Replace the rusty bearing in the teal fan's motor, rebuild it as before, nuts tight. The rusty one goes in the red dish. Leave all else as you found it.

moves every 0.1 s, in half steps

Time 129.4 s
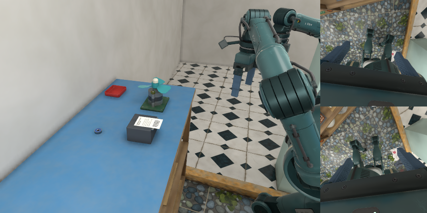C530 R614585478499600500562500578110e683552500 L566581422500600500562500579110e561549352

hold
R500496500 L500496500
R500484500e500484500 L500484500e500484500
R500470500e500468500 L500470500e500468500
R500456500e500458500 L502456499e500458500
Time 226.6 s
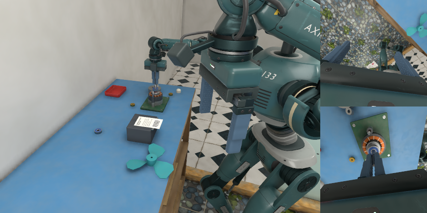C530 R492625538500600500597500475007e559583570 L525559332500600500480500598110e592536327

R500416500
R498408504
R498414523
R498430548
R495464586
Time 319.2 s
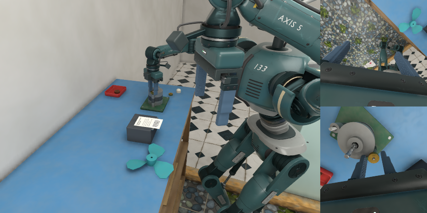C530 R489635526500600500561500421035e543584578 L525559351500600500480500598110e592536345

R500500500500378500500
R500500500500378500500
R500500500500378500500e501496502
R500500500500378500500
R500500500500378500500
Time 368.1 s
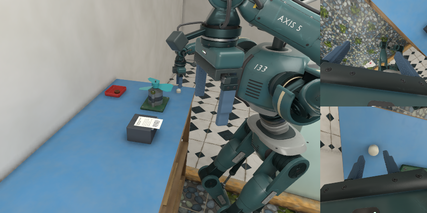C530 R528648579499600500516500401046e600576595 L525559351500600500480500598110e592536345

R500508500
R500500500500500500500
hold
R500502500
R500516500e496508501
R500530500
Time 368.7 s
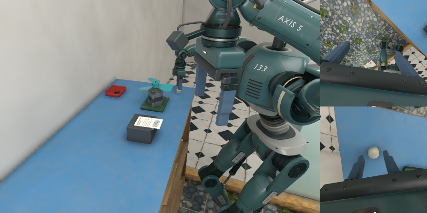C530 R528652579499600500514500401046e599577595 L525559351500600500480500598110e592536345

R498538501
R500536500
R500522500
R500508500
hold
R500500500500500500460
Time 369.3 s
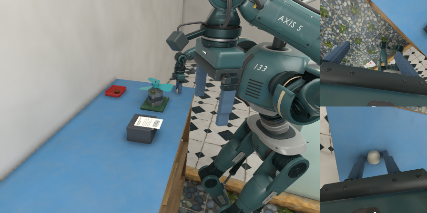C530 R528658579499600500514500401046e597577595 L525559351500600500480500598110e592536345

R500500500500500500460
R500500500500500500460
R500500500500500500463
hold
hold
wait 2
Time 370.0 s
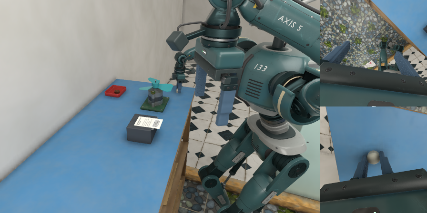C530 R528658579499600500514500401028e597577595 L525559351500600500480500598110e592536345

R500486500500496500507
R499468498500490500500
R495438494500476500500
R491412489500462500500e506504498
R481396480500454500507e493510501
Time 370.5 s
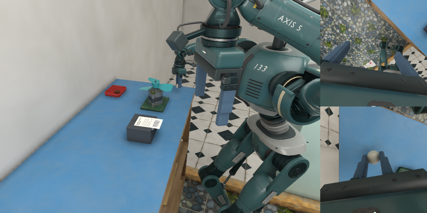C530 R527648578499600500527500404028e599577595 L525559351500600500480500598110e592536345

R469390468500450500500
R455398451502448499500
R444414437502448499500
R431432425500448500500
R425448417500448500500
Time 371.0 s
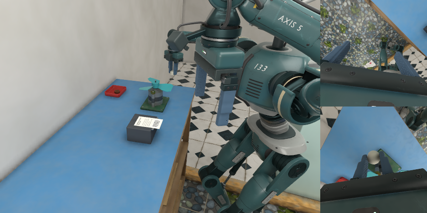C530 R514621564499600500570500429028e582578595 L525559351500600500480500598110e592536345

R421462412500448500500
R420472411500448500500
R423486415500452500500
R434500425500458500500
R457514450498468501500
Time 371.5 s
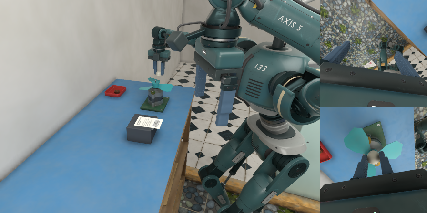C530 R495615541500600500594500467028e553579585 L525559351500600500480500598110e592536345

R477522475498480501500
R492516494
R499506498501498502500
hold
R500500500500500500500
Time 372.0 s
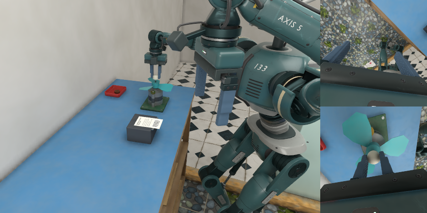C530 R492618538499600500597501476028e550580583 L525559351500600500480500598110e592536345

hold
R500502500500500500490
R500508500500500500500
R500516503
R500518503
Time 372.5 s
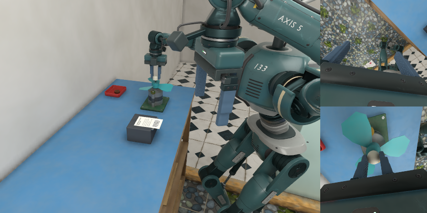C530 R492620538499600500597500476028e550581584 L525559351500600500480500598110e592536345

R498518501
R500520500
R500520500
R500518500
R500522500
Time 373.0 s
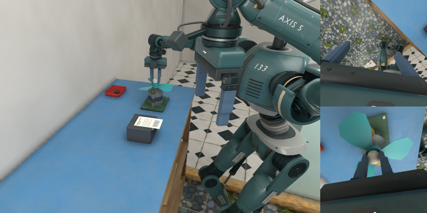C530 R492623538499600500597501476028e551581584 L525559351500600500480500598110e592536345

R501530502
R501534502
hold
hold
R500534503
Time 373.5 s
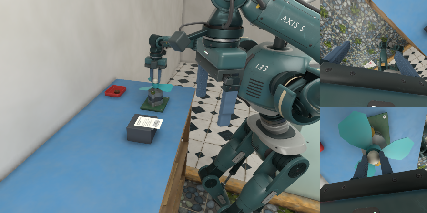C530 R492623538498600500597502475028e551582584 L526559351500600500480500598110e592536345

hold
hold
R501524502
R501514502
R501504502
R501494502
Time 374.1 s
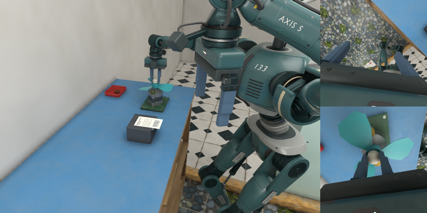C530 R492623538499600499597501476028e551582584 L525559351500600500480500598110e592536345

R501492502
hold
hold
hold
R500498500
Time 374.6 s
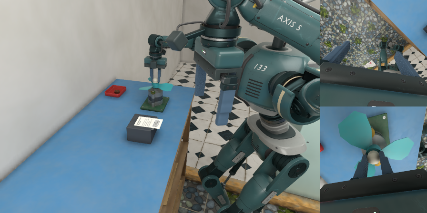C530 R492623538499600499597501476028e551582584 L525559351500600500480500598110e592536345

R500502500500500500518
hold
hold
hold
R502500499
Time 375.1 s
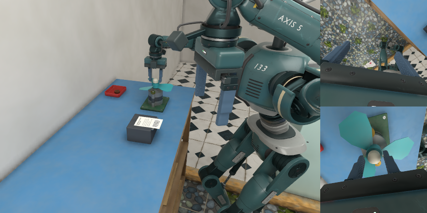C530 R492623538499600499597501476046e551582584 L525559351500600500480500598110e592536345

R502488499
R500472500
R500454500e493482495 Le501500502
R504442499500500500523
R525436495
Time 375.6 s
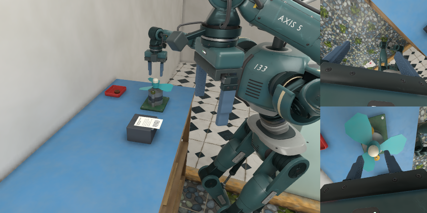C530 R492614538499600499597501476051e550579583 L525559351500600500480500598110e592536345

R548438489502500499529
R568442486
R577448484
R562464488
R541478493
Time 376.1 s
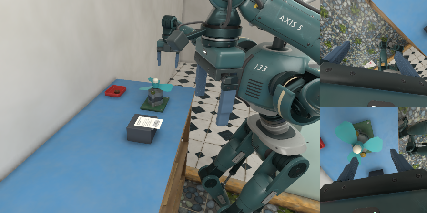C530 R509600535499600500597501476080e554576586 L525559351500600500480500598110e592536345

R519490495
hold
R500500500
hold
hold
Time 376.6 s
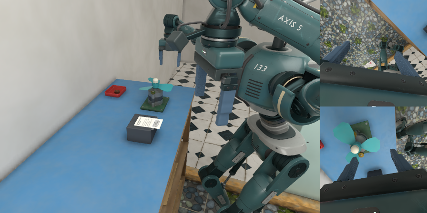C530 R510599534499600500597500476080e555576586 L525559351500600500480500598110e592536345

hold
hold
hold
hold
hold
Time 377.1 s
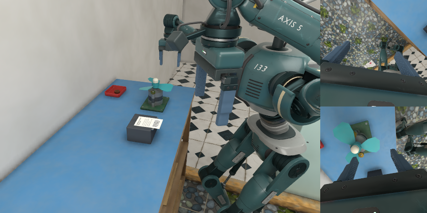C530 R510599534500600500597500476080e555576586 L525559351500600500480500598110e592536345

done
